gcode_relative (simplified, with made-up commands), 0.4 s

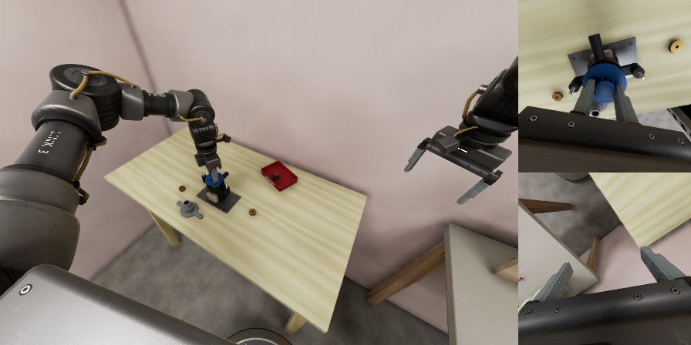R 558 -282 331, 0 0 -100, 64 77 0, 110. L 580 353 133, 0 0 -100, -66 -75 0, 31. Base. Camera 128 24 679, 68 21 -71, 30 -95 0

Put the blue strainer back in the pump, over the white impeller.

T2 G91 G1 X-0.3 Y-1.2 Z-9.0 A0.0 B0.0 C0.0 S25.2
